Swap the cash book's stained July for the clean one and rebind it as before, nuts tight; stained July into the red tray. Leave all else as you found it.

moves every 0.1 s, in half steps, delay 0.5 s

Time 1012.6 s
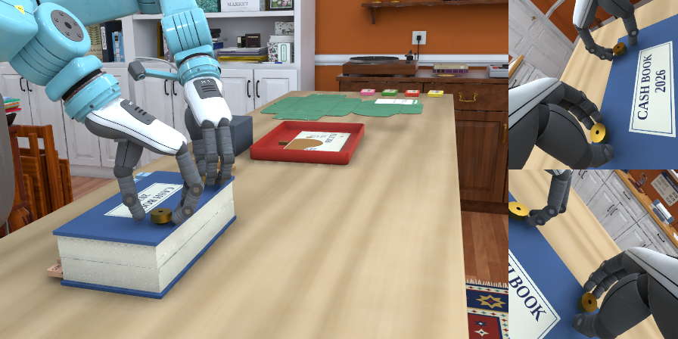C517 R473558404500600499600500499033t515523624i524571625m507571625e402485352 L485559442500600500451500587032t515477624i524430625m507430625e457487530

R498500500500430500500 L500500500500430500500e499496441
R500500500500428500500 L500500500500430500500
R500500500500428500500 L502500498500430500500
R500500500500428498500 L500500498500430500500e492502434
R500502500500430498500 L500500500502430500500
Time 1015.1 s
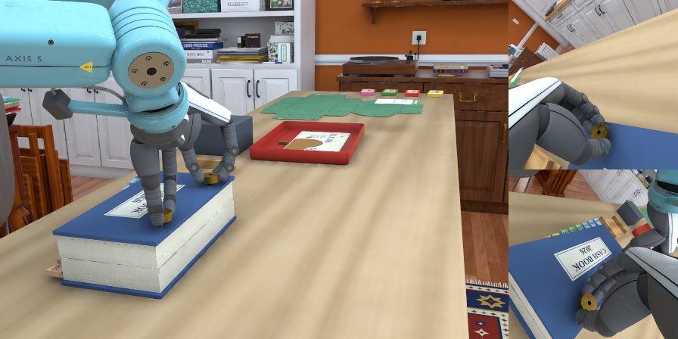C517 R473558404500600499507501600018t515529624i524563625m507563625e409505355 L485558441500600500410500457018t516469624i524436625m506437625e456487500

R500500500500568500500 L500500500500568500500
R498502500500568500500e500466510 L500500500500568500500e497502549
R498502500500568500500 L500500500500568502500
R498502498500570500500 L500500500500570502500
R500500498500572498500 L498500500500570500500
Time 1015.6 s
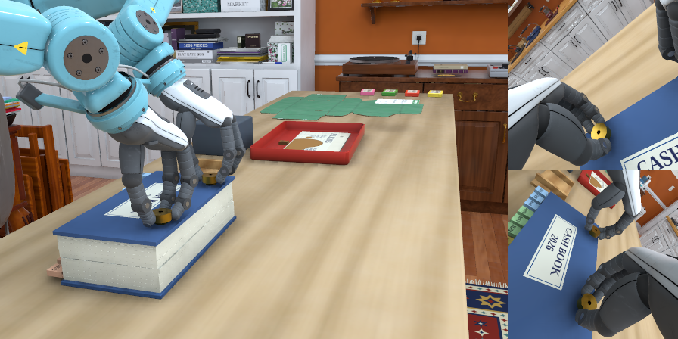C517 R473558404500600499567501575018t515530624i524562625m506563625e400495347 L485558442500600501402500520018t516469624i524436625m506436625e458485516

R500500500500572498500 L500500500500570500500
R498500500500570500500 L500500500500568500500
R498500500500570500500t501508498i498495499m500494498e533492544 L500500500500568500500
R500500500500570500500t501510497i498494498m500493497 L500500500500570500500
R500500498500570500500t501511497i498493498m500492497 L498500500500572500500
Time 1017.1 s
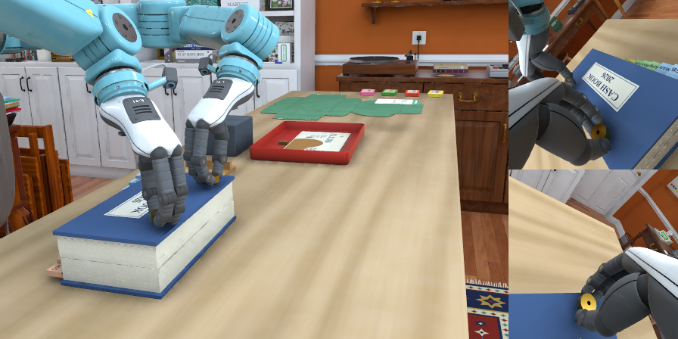C517 R473559404500600499546499411018t516529624i524562625m507563625e417487373 L486559442500600500553501585018t515468624i524436625m506436625e461506518

Rt500501500i500499500m500499500 Lt500499500i499500500m500501500
Rt500499500i500501500m500501500 Lt500501500i500499500m500499500
Rt500499500i500502500m500502500 Lt500501500i501498500m500498500
Rt500498500i500502500m500502500 Lt501501500i501497500m500498500
Rt500498500i500502500m500503500 Lt501502500i500497500m500497500
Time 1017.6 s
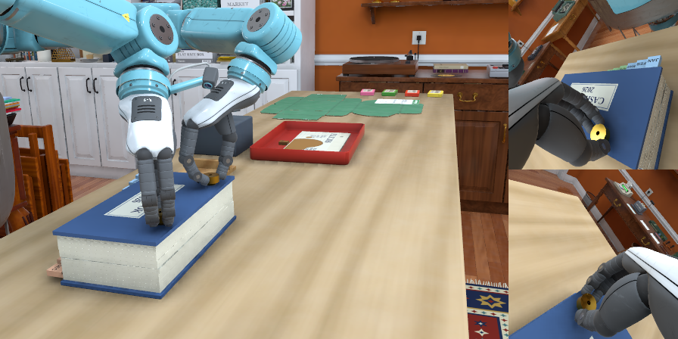C517 R473559404500600500509500400018t516530624i524562625m507563625e420490381 L486559442499600500582501558018t514469624i524437625m506436624e459508503

R500500500500500500500t500495500i500506500m500506500 Lt501504500i500497500m500496500
Rt500496500 Lt500504500i500497500m500497500
Ri499504500 Lt500503500
Lt501502500i500498500m500499500
R502500500500494500500 L500498500500494500500
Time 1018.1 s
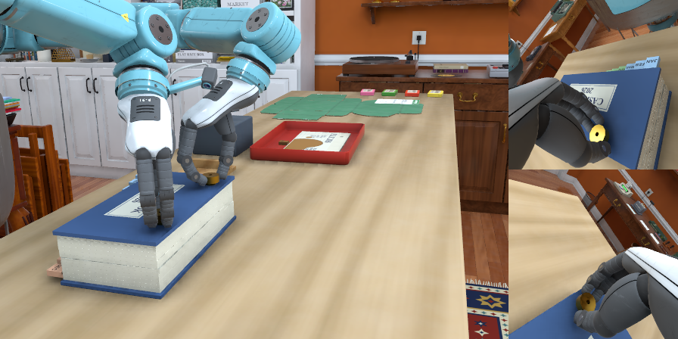C517 R473559404500600499509499400022t516527624i524565625m507565625e420490381 L485559442500600500582500558023t514471624i524434625m506434625e459508503

R502500500500480500500 L500498500500480500500e505492532
R500498500500462500500 L500500500500462500500t500501500
R498498500500444500500 L500500500500444500500
R498500500500434500500e477480453 L500500500500434500500
R500500500500432500500 L500500502498432500500e500482577
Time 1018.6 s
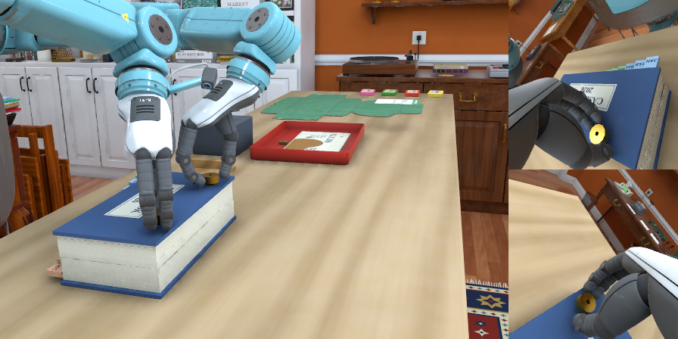C517 R473559404500600499509499400033t516523624i524571625m507571625e420490381 L486559442500600500582500558031t514476624i524430625m506430625e459508503

R500500500500432500500 L498500500498430500500
R500500500500430500500 L498498500498430500500
R498500498500430502500e465494445 L498500500500430500500
R500500498502430502500 L500500500500430500500
R500500498502432500500 L500500498498430500500e490438512
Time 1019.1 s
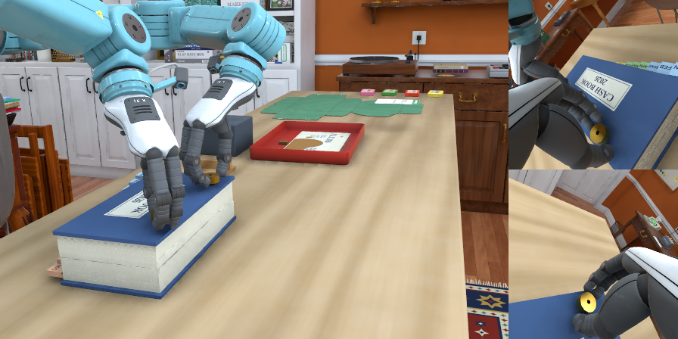C517 R473559404500600499547499412033t516523624i524571625m507571625e417486374 L486559442500600501553499585032t515477624i524430625m506429625e461506517

R500500498500434500500 L498498498498432500500
R500500498500434500500e468502462 L498498500500432502500e490444487
R500500500500432502500 L498500500500430502500e496474486
R500500500500430502500 L500500498500430500500
R500502498500430502500 L502500498498430498500
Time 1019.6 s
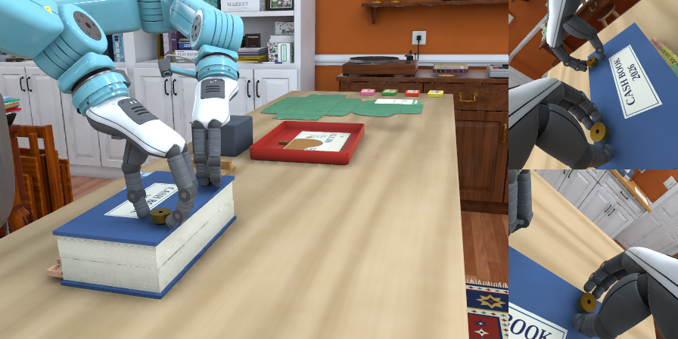C517 R473559404500600499591500458033t516523624i524571625m507571625e408484360 L486559442501600501491499600032t515477624i524430625m506429625e459497531

R500500498502430500500 L502498498498428498500
R502498500502432500500 L500500498500430500500
R502500498500432500500 L502500498500432500500
R502502498500430500500 L502500500500432500500
R500502500500430500500e517552506 L500500500500430500500e495496438
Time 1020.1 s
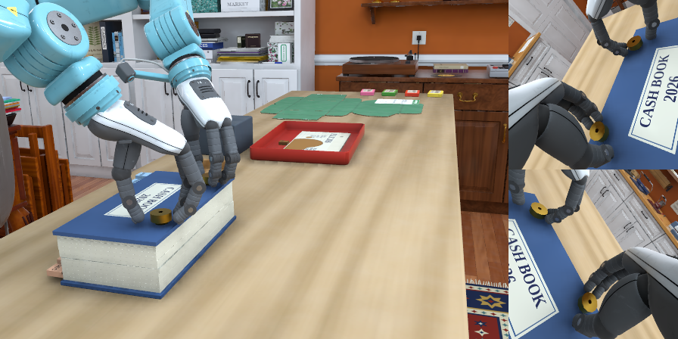C517 R472559404499600499598501520033t516523624i524571625m507571625e400486350 L485559442500600501434499575032t515477624i524430625m506429625e457486528

R498500502500428500500 L498500498500430500500
R500500500500428500500 L500500498500430500500
R500502500500428500500e536524539 L500502500500430500500e490506437
R502500500500430500500 L500502500500430500500
R500498500500430498500 L500500498500430500500
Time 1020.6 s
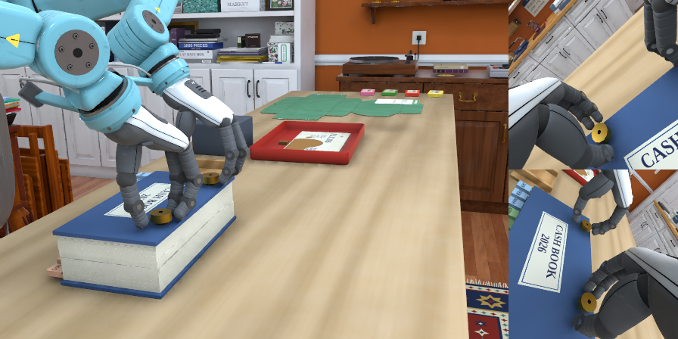C517 R473559403500600499567501574033t516523624i524571625m507571625e399496346 L485558442500600500402500521032t515477624i524430625m506429625e458485517

R500502500500434500500t500503500i500496500m500496500 L500500498500436500500t500497500i500502500m500503500
R502502500498446500500t500509500i500490500m500490500 L500500500500448500500t500491500i500508500m500509500
R500500502498464500500t500510500i500495500m500495500 L500500502502464500500t500499500i500500501m501500500
R500500500498482500500t499503501i500494500m500494500 L500500500t500495499i500501500m500502499
R500500498t500500499i500498499m500498499 L500500498500496500500t501489497i499504499m500504498
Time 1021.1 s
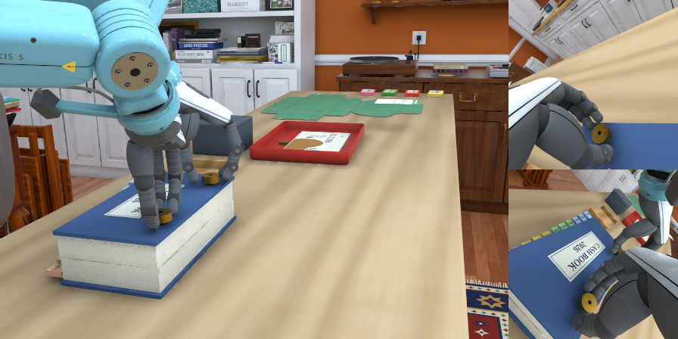C517 R473558403500600500508500600033t516523624i524571625m507571625e408504355 L485558442500600500410500457032t515477624i524430625m506429625e456486500

Rt500506498i500495499m499495498 Lt501484496i499508498m499508498
Rt501513496i499493498m499493497
R500500498500506500500t501515496i499493498m499493497 L502500502500504500500
R500500498500518498500t502515496i499492498m500491497 L502500502500518500500t501487496i499507498e502488514
R500500498500534498500t502512497i499493498m500492497e475492457 L502500500500534498500
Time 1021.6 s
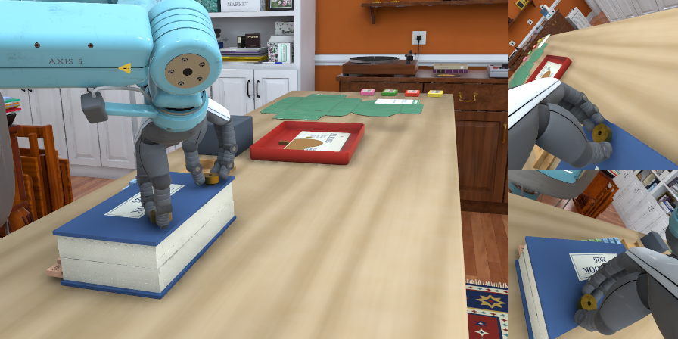C517 R473558404500600500467500594021t515529625i524564626m507565626e416507367 L485558442500600501435500424025t515473624i524432625m507433625e454491491

R500500498500552500500t502513496i498492498m500491497 L500500500500552498500
R500502498502564500500t502514496 L502500502500566500500t502487496
R500502498502570500500e454484440 L502500502500570500500e511480557
R500500498500572500500 L500500502500570500500
R500502498500572500500 L500500500500570500500
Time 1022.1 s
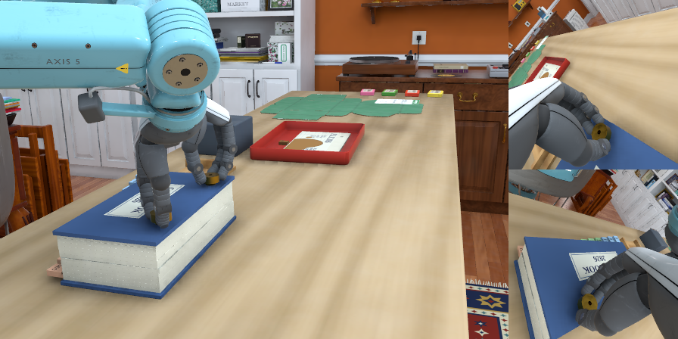C517 R473559404500600499472501596017t515530624i524562625m506563625e415507365 L485559441500600500431500428017t515469624i524435625m506438624e455490491

R500502498500572500500 L500500500500570500500e505492562
R500502498500572500500e473448482 L500500500500570500500
R500502498500570500500 L500500500500570502500
R498500498502568498500 L500500500500568502500
R498502498502566500500 L500500500500564500500e498502553
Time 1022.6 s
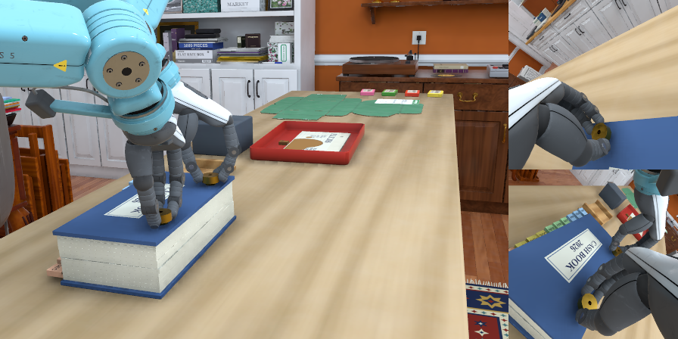C517 R473559404500600499528501596017t515531624i524562626m506563626e405503351 L485559442501600500403501476017t515468623i524435625m506438624e457485505

R498502498500566500500e502476510 L500500500500566500500
R498502498498570500500 L498500500500568500500
R498502498500572500500e515492516 L498500500500570502500
R498500498500572500500 L498500500500570500500
R498500498500570500500 L500500500500568500500t501489497m501505498
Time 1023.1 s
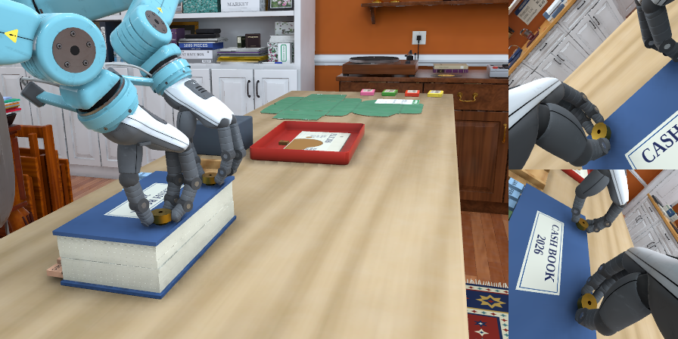C517 R473559404500600499580500560017t516531624i524563626m506563626e399490347 L485559442500600500408500540017t515468623i524434625m506438624e458485521

R498502498500568500500e533494542 L500500500500568500500
R498500498498570500500 L498500500500570500500
R498500498498572500500 L498500500500572500500
R498500500500572500500 L498500500502572500500
R500500500500570500500t499512496m500493497e535502555 L498500500502572500500
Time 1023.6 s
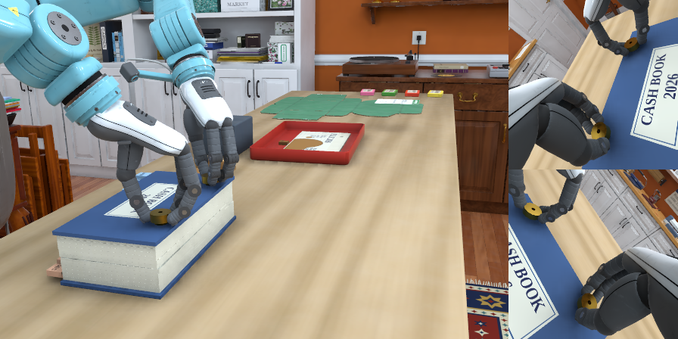C517 R473559404500600500600500501017t516531624i524563626m506563626e402485352 L485559442500600500449500586017t515467623i524434625m506437624e457487530

R500500500498570500500t499513496i498491497m500492497 L496500501500570500500e506526448
R498500500498570500500t499509498i499494498m500495498 L496500503500570500500
R498500500500570500500 L498500502502572498500
R498500500500568500500t500510497 L498500500502570498500
R498500500498556500500t500512497i499494498 L498500500502558500500
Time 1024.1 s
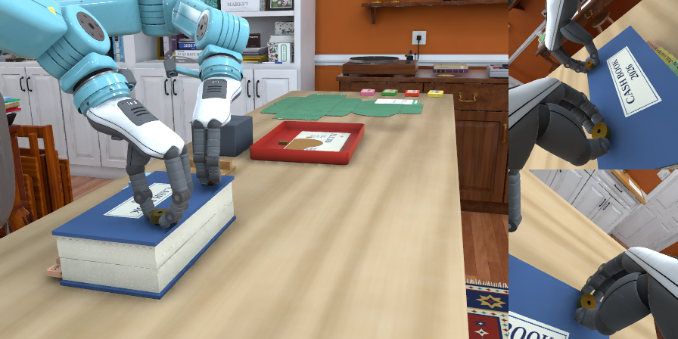C517 R473559404500600500581500441017t517531624i524563626m506562626e411485363 L486559442500600500510500599017t515467623i524434625m507437624e460501529

R498500500498540500500t500511497i499495498 L498500502502542500500t502491498i499507499m500505499
R498500500500522500500t500512497i498494498m500494498 L498498502502524500500t502489497i499507498m499505498
Rt500510497i499495498m500495498 Lt502490497i499506498
Rt500504499i500498499m500498499 L498500502502502498500t501496499i500502499m500501499
Rt500499500i501500500m500501500 Lt500500499i500499500m501499500
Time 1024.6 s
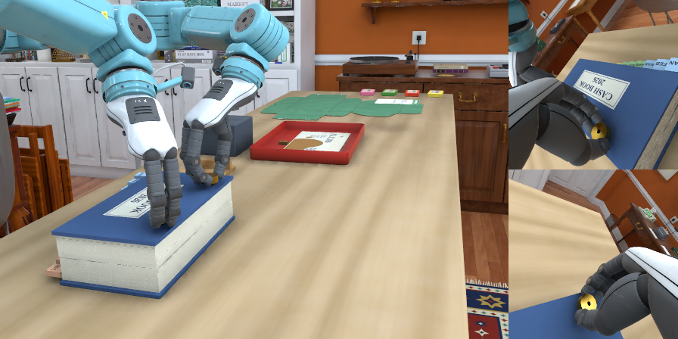C517 R473559404500600500528500404018t516529624i524562625m506562625e418488377 L486559442500600499568500573017t514468623i524434625m507437624e460507512

Ri500501500m500501500 Lt500501500i500498500m501498500
Rt500498500i499502500m500502500 Lt500501500i500498500m501498500
Rt500498500i499502500m500502500 Lt501501500i500497500m500497500
Rt500495500i500506500m500506500 Lt501503500i500496500m500496500
Ri500507500m500506500 Li500498500m500496500
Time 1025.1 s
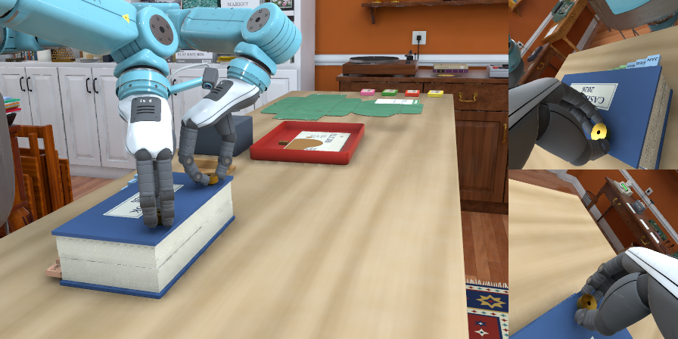C517 R473559404500600500508500400018t516529624i524562625m506562626e420490381 L486559442500600499582501557018t514469624i524435625m506437624e459508503

Ri500505500 Lt500504500m500498500
Lt500503500m500499500
L502500500500498500500t501503501m500499501
R500500500500488500500 L502500500500486500500
R500500500500472500500e491484483 L500500500500472500500i500499501e506492542
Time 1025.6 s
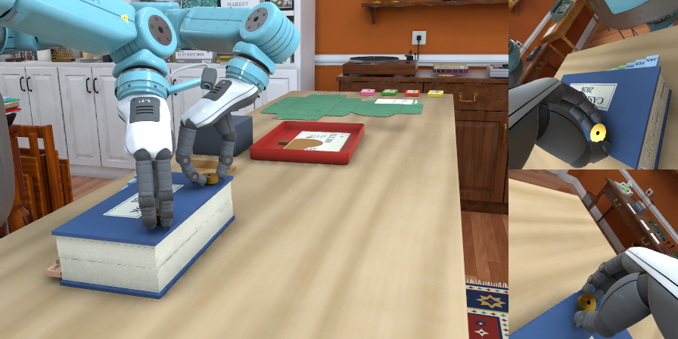C517 R473559404500600500509500400025t516526624i524566625m506566626e420490381 L485559442500600500582500557025t514471624i524431625m507433624e459507503

R500500500500452500500 L500500502500454500500t500501500
R500498500500438500500 L500500502500438500500
R500500498500432500500t499500500 L498500500498432500500
R500500498500430500500e472482450 L498500500498430500500e497478573
R498500500500430500500 L500498500500430500500
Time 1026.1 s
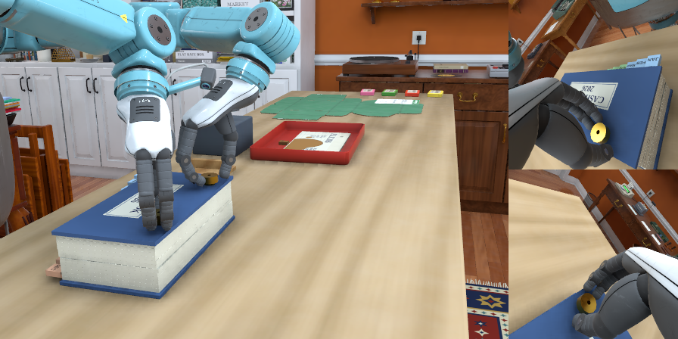C517 R473559404500600500513500401033t516523624i524571625m506571626e420490380 L486559442500600500579500561031t515476624i524430625m507430625e460507505

R498498500500432500500 L500498500500430500500
R500500498502432500500 L498500500498430500500
R500500498502430500500e464498449 L498500500498430500500e489444522
R500500500500432500500 L498500498498432502500
R500500500500434500500 L498498498498432502500
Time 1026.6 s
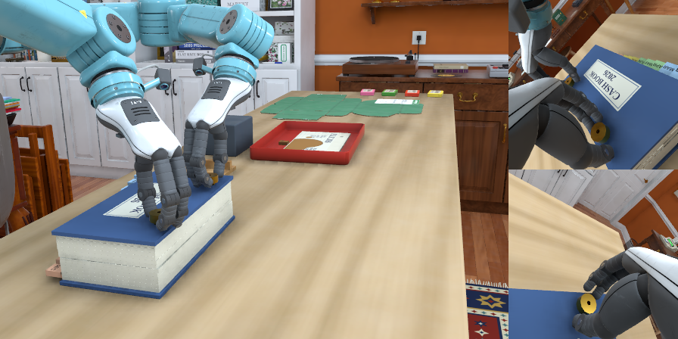C517 R473559404500600499563499422033t515523624i524571625m506571626e414485369 L486559442501600500536499593033t515477624i524429626m507430625e460504523

R500502498500432502500 L498502500500432502500e494466489
R500500498500432502500 L500500498500430500500
R500500498500430500500 L502500498498428500500
R500500498500430500500 L502498498498428498500
R502500498500432500500 L502498500500430500500
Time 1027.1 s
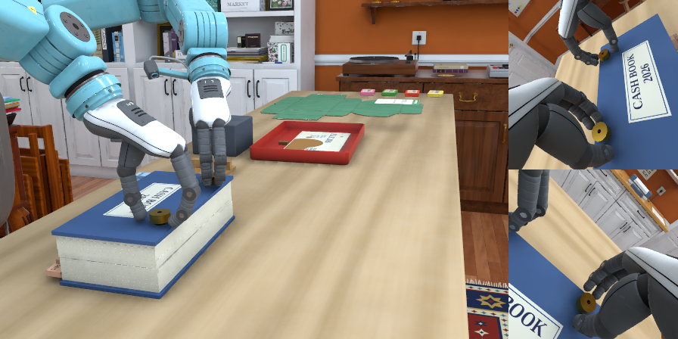C517 R473559404501600499597499476033t515523624i524571625m506571626e405484356 L485559442501600500473500596033t515477624i524429626m507430625e458491531

R502500500500432500500 L500500498500432500500e501488451
R500500500500432500500e502560488 L500500498500432500500
R500500498500430500500 L500500498500430500500
R500500500500428500500 L500500498500430500500
R500502502500428500500 L500502500500430500500
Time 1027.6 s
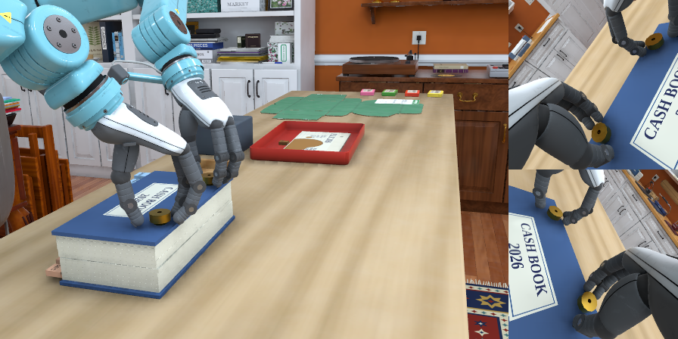C517 R472559404500600499595500532033t515523624i524571625m506571626e399487348 L485559442500600500425500566033t515477624i524429626m507430625e457485526

R500502500500428500500 L500500500500430500500e493504438
R500500500500428500500e541522544 L500500500500430500500
R500500500500430500500 L502500500500430500500
R502500502500430498500t500501500i500499500m500498500 L500500498500432500500t500498500i500503500m500501500
R500502500498440500500t500507500i500493500m500494500 L498502500500442500500t500494500i500507500m500507500
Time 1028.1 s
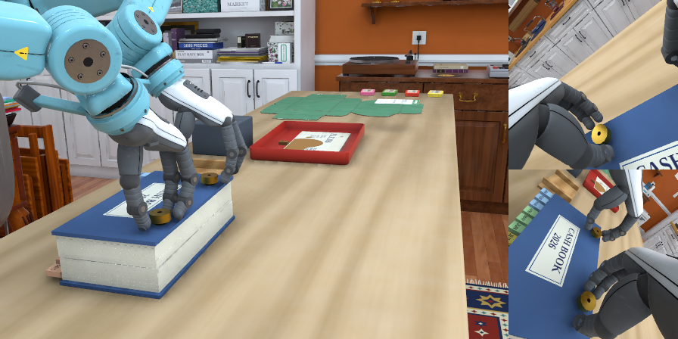C517 R473559403500600499552500585033t515523624i524571625m506571626e401500347 L485559442500600500400500502033t515477624i524429626m507430625e457484511

R500500500498454500500t500510500i500489500 L500500498500456500500m500505500
R500498500498474500500t500505500i500495500m500494500 L500500500500474500500t500495500i500507500m500505500
R500500500500490500500t500504500i499495500m500499499 L500500500t501500500i500505500m500505500
Rt501503499i499498499m500497499 L500500500502498500500t501496499i500503499m500502499
Rt501509497i499495498m500495497 Lt501490497i499504498m499503498
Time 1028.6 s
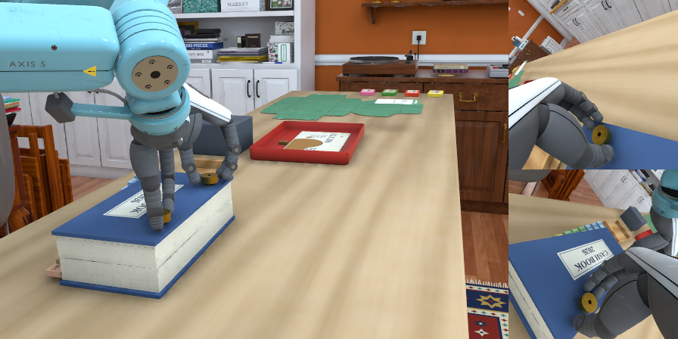C517 R473559403500600500489500599033t515523624i524571625m506570626e412507359 L485559442500600500420500440032t515477624i524429626m507430625e455488495

Rt501514495i499493497m500492497 Lt501484495i499506497m499504497
Rt501514495 Li499507498m499505498
R502498500498510498500t501514496i499493498 L502500500500510500500t502485496i499508497m500506498
R502498500498524498500t501513496e484490472 L502500502498524500500t502489497i499507498m500504499
R502500500500540500500 L502500502498540500500t502491498
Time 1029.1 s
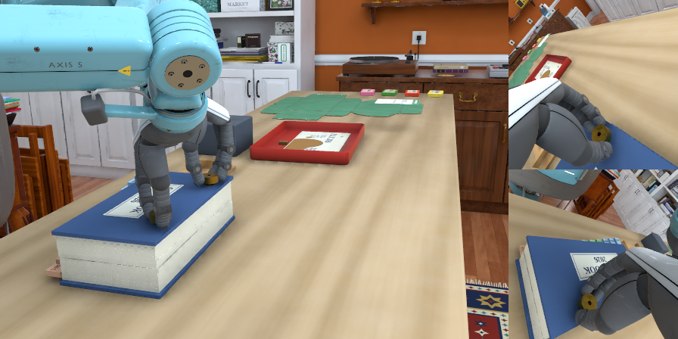C517 R473559404500600500467500594019t515530625i524563626m506565626e416508367 L485559442500600500435500424021t515473625i524437626m507437625e454490491

R502500498500556500500 L502500500500554500500t501488497
R500500498500564498500 L500500500500562498500t501489497m500502499e508476549
R500500498500566498500e455482444 L500500500500566498500t501490497i499506498
R502500498502566500500 L500500500500566500500
R502500498502566500500 L500500500500564502500
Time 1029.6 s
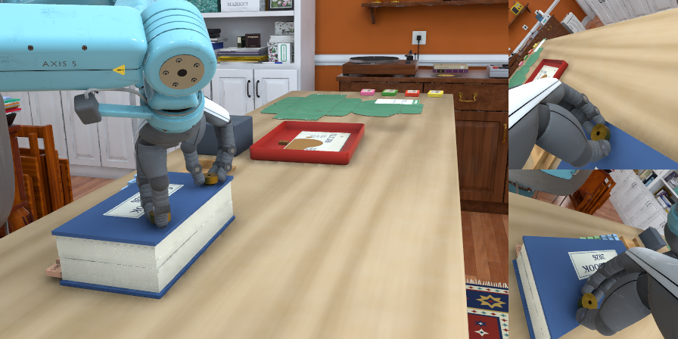C517 R473559404501600499475501597017t515531624i524562625m506565625e414507364 L485559442500600500429500430018t515470624i524437625m506438624e455490492

R502500498502556500500e472470474 L500500500500554500500t500490498
R502500498502544500500 L500498500500542500500
R502498498500526498500 L500500500500524500500
R502498498500512498500
L500500500500502500500
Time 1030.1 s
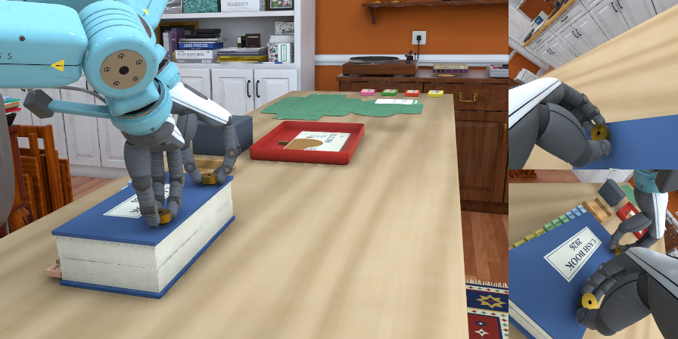C517 R473559404500600499529501596017t515531624i524562625m506565625e404504350 L485559442501600500402501479018t515470624i524437625m506438624e457485505

hold
R502500498500500500500t500512497
Rt500505499i499497499m500497499
R502498498t500499500i500501500m500501500
hold
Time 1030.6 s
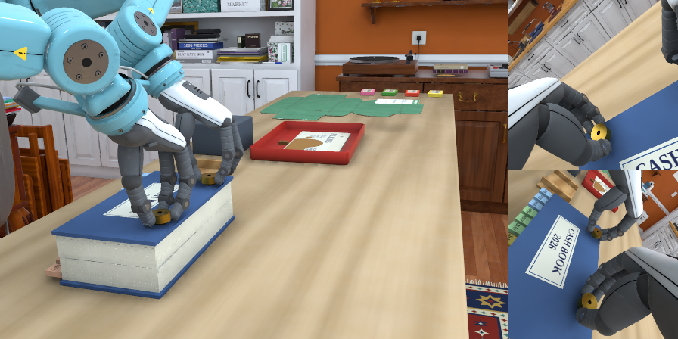C517 R473559404501600499559500581017t515531624i524562625m506565625e400499346 L485559442501600500401501511018t515470624i524437625m506438624e458485513

Rt500499500i500502500m500502500
Rt500498500i500502500m500502500
Rt500496500i500503500m500504500
Ri500503500m500502500
hold
Ri500502500
Rt500499500i499501500
Rt500498500i499501500 Lt499491497
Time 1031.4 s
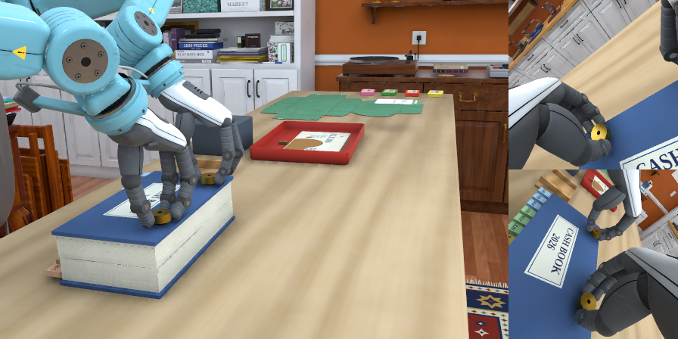C517 R473559403501600500559500581022t515529624i525565625m507567625e400499346 L485559442500600500401500511018t515470624i524437625m506438624e458485514

Rm500501500
hold
hold
hold
R502500500i500499500m500498500
Rt500506500i500495500m500495500
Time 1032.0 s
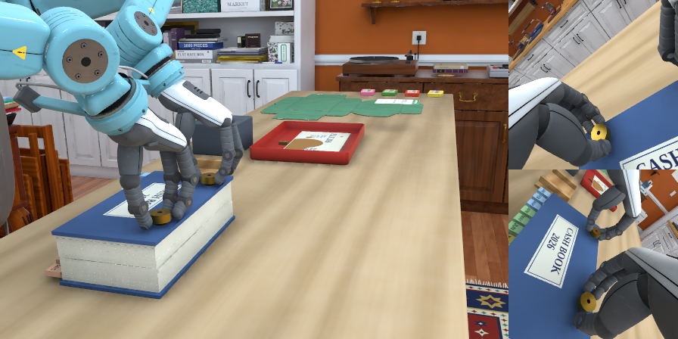C517 R473559403501600500559500581030t515525624i524569625m507569625e400499346 L485559442500600500401500511018t515470624i524437625m506438624e458485514

Rt500509500m500495500
R500500498t500504500i500495500m500495500
Rt500503500i500500499m500495500
Rt500501499i500498499m500499499
Rt500506498i499496499m500498498
Rt500507498i499495499m500497498
R500500500t500506499
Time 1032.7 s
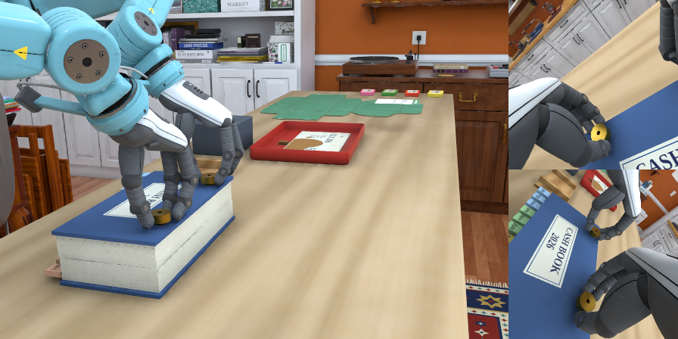C517 R473559403501600500559500581023t515529624i524566625m507566625e400499346 L485559442501600500401501511018t515470624i524437625m506438624e458485514

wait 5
Rt500503499i500497499m500498499
Rt500501500i500499500m500499500
Rt500499500i500501500m500501500
Rt500499500i500502500m500502500
Rt500498500i500502500m500502500
Rt500497500i500503500m500503500
hold
Rt500497500i500501500m500503500
Rt500497500
hold
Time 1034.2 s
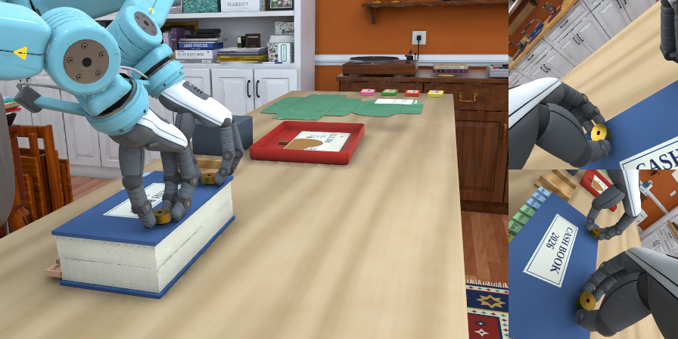C517 R473559403501600500559500581022t515529624i524567625m507565625e400499346 L485559442501600500401501511018t514470624i524437625m506438624e458485514

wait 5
R498500502
Rt500503500i500497500m500496500
Rt500504500i500495500m500495500
Rt500504500 Lt500491498i498508498m501503500
Rt500504500i500495500m500495500
Ri500495500m499500500
